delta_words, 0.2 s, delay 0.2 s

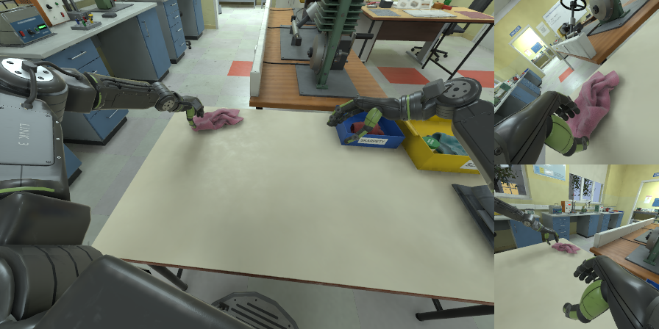R 259 336 426, -58 80 -12, -44 -18 88, 54, tips 15 12 124, 21 81 125, 4 82 125, -12 83 122, -28 84 109. L -203 466 660, 5 98 18, -28 18 -94, 46, tips 15 -17 125, 21 -77 125, 4 -77 126, -12 -77 121, -27 -79 110. Base. Head 22 48. Camera 523, 0 75 67, 100 0 0

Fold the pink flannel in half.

R right 0t500500500i500500500m500500500r500500500l500500500 L down 25 away 4 tipnear 2 ccw 2 tipleft 1 open 1t500499500i500500500m500500500r500501500l500500500 B500500500
